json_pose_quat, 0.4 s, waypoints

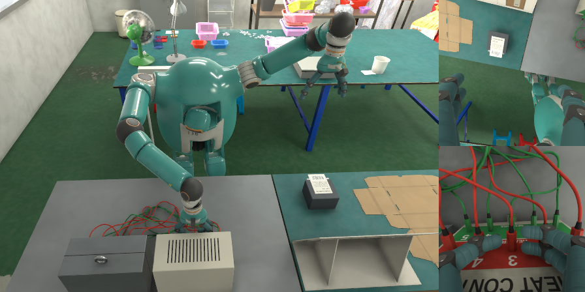R 601 -108 112, 5 -1 -100, 15 99 0, 23, tips 0 -21 131, 12 19 130, -12 19 130. L 398 382 522, 0 0 -100, 0 -100 0, 126, tips 0 75 145, 12 -74 147, -12 -74 147. Base. Camera 1204 -163 1052, -74 17 -65, 21 98 2
{"right": {"position": [0.601, -0.108, 0.112], "rotation": [0.023, 0.073, 0.997, -0.001], "gripper": 0.023, "thumb": [0.000, -0.021, 0.131], "index": [0.012, 0.019, 0.130], "middle": [-0.012, 0.019, 0.130]}, "left": {"position": [0.398, 0.382, 0.522], "rotation": [0.000, 1.000, 0.000, 0.001], "gripper": 0.126, "thumb": [0.000, 0.075, 0.145], "index": [0.012, -0.074, 0.147], "middle": [-0.012, -0.074, 0.147]}, "base": [0.000, 0.000, 0.000]}

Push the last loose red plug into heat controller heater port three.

{"right": {"position": [0.567, -0.103, 0.162], "thumb": [0.000, -0.021, 0.130]}, "left": {"position": [0.398, 0.382, 0.521], "rotation": [0.000, 1.000, 0.000, 0.000]}}
